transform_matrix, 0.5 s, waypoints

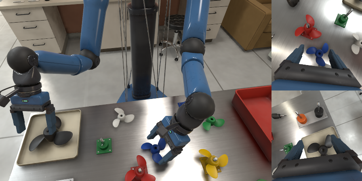R 576 -467 143, 51 -10 -86, -19 -98 0, 94. L 665 -78 62, 12 -49 -86, -97 -23 0, 84. Camera 883 -177 631, -65 8 -75, 14 99 -1
right matrix: 0.841 -0.188 0.508 0.576 -0.162 -0.982 -0.095 -0.467 0.517 -0.002 -0.856 0.143; gripper: 0.094
left matrix: 0.198 -0.973 0.115 0.665 -0.842 -0.229 -0.489 -0.078 0.502 0.000 -0.865 0.062; gripper: 0.084

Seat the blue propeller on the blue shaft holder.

right matrix: 0.841 -0.188 0.508 0.576 -0.162 -0.982 -0.096 -0.467 0.517 -0.002 -0.856 0.143
left matrix: 0.200 -0.973 0.115 0.668 -0.843 -0.230 -0.485 -0.076 0.499 0.000 -0.867 0.031
